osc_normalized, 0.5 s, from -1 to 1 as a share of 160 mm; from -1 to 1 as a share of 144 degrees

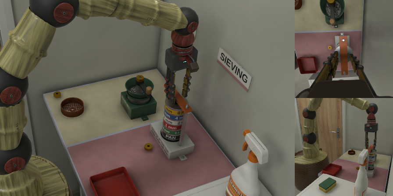R 606 17 231, 5 0 -100, 99 -9 5, 42. Camera -75 -809 1088, 43 64 -64, 86 -51 7

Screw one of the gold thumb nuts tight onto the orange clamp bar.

[-0.084, -0.012, 0.188, 0.001, 0.000, -0.011, 0.28]
